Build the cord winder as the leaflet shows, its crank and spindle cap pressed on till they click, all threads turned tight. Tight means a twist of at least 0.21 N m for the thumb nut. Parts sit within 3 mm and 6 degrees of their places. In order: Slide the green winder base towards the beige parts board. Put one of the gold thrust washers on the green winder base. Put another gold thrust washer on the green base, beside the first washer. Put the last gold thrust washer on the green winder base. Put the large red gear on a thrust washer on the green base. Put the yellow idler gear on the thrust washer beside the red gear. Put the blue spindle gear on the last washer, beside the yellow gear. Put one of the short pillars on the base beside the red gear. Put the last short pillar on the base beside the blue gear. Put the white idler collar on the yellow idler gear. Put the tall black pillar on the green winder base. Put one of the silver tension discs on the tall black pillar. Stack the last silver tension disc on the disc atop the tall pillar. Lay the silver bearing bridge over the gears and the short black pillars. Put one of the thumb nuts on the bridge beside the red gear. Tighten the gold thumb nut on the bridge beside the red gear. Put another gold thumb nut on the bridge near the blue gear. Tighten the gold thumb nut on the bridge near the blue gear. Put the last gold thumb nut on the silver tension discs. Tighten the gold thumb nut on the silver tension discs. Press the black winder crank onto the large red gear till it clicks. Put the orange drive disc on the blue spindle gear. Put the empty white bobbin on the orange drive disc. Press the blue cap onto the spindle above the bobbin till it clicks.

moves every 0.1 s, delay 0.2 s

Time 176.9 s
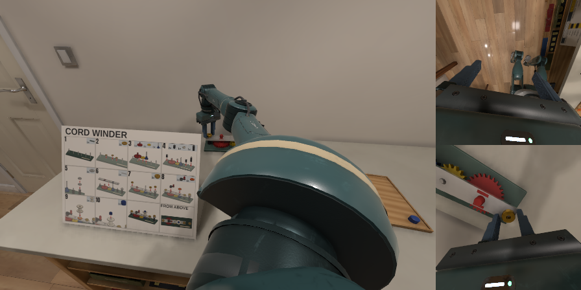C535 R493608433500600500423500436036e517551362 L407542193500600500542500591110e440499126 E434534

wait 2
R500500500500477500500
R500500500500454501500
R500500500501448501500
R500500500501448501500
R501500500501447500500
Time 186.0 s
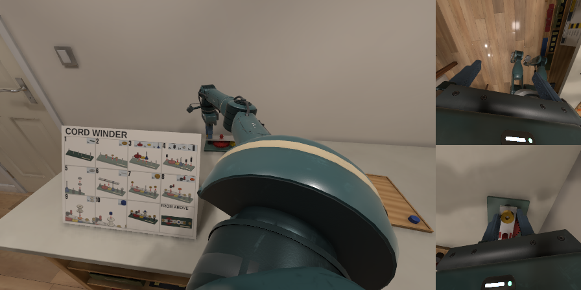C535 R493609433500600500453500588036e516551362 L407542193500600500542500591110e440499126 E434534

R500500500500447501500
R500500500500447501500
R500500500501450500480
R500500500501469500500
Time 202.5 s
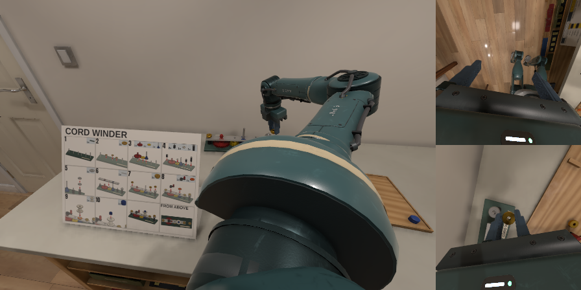C535 R561595424526595516554500416026e569531343 L407542193500600500542500591110e440498126 E434534

R476513518501488500500
R489515509500494500500
R497514503
R500511500
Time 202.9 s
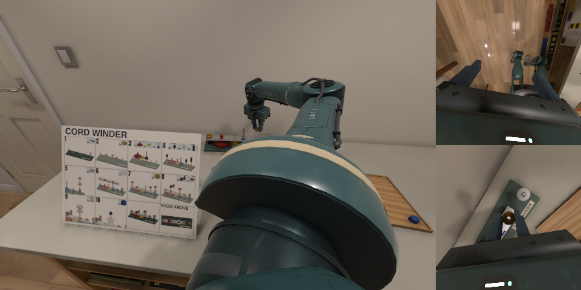C535 R552600431523595520567500425026e562536350 L407542193500600500542500591110e440499126 E434534

R500507500
hold
hold
hold
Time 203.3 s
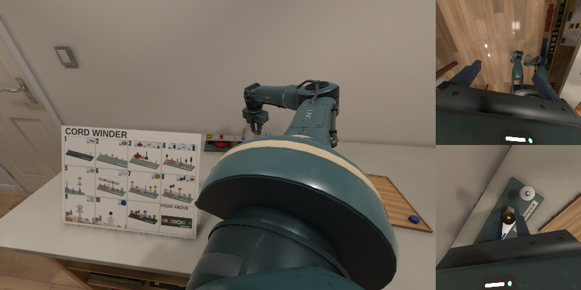C535 R552603431523595520567500425026e561536350 L407542193500600500542500591110e440499126 E434534

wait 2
R501503497
R501505495
R501505496
R501504499
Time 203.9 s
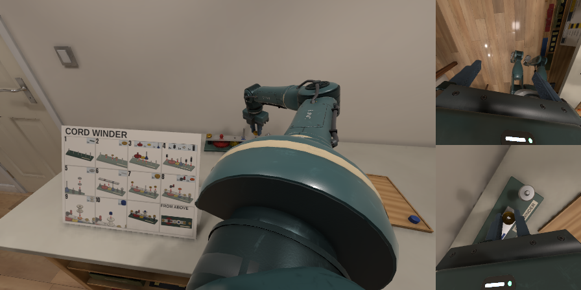C535 R552604430523595520567500425026e562536350 L407542193500600500542500591110e440499126 E434534

R500503500
R499504500
R499505500
R500505500
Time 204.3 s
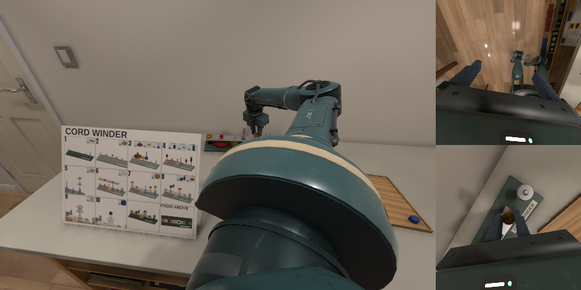C535 R553606429523595520567500425026e562536350 L407542193500600500542500591110e440499126 E434534

hold
hold
hold
R500500500500500500516
hold
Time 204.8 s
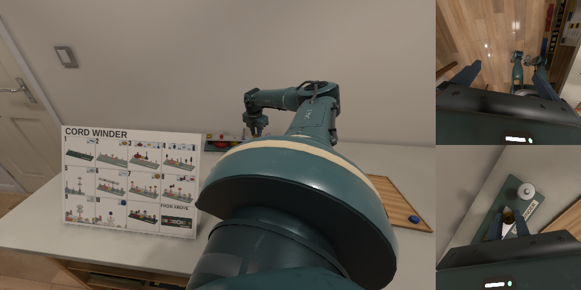C535 R552607430523595520567500425026e562536350 L407542193500600500542500591110e440499126 E434534

hold
hold
hold
hold
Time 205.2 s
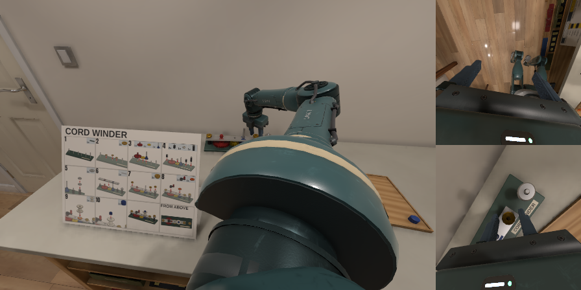C535 R552607430523595520567500425042e562536350 L407542193500600500542500591110e440498126 E434534

R500497500500499501500
R500493500499499502500
R500491499495496505500
R499492499489490509500
R497495499486484512500
R497498498486480512500
